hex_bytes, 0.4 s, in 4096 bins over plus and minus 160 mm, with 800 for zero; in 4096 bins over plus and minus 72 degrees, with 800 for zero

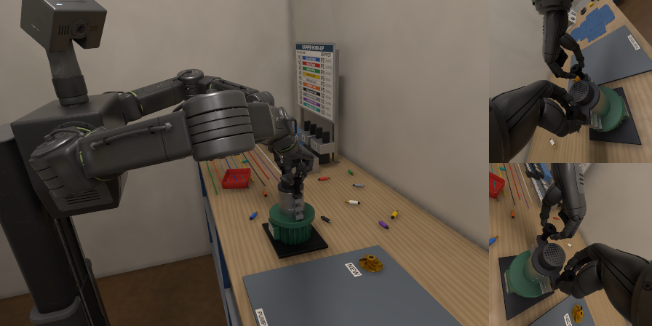R 103 382 804, -2 100 -2, 67 2 74, 19, tips 14 24 104, 19 55 105, 4 57 105, -8 33 51, -17 33 46. L 83 383 908, -1 100 2, -68 -2 73, 21, tips 11 -23 104, 20 -56 105, 5 -56 104, -8 -33 51, -17 -33 46. Base. Camera 604, -3 37 93, 100 9 0

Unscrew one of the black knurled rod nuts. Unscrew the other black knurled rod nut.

7F28017F780A8002FBF1E8008008008008008008008008008027FE7E37FA80D7DD7FF7FF80B80180B2FDEE18117FE7FC8008008008008008008028037E87FC7F37E9800800800
